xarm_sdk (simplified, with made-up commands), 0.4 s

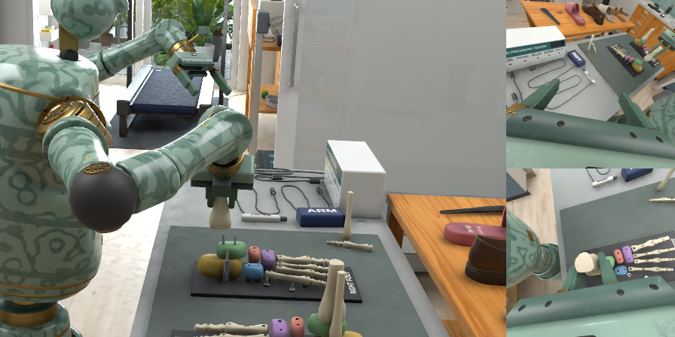R 353 -250 173, 16 59 -79, 96 -28 -1, 29. L 462 284 279, 37 -73 -57, -86 -51 9, 110. Base. Camera -12 -1536 635, 30 91 -28, 95 -30 6
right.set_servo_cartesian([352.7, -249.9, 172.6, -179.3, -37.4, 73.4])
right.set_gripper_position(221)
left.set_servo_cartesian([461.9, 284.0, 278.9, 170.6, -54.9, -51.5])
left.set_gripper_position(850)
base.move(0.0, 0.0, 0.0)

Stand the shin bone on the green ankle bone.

right.set_servo_cartesian([362.1, -251.6, 170.3, -177.4, -37.4, 71.7])
right.set_gripper_position(177)
left.set_servo_cartesian([461.8, 284.1, 278.5, 170.6, -54.9, -51.5])
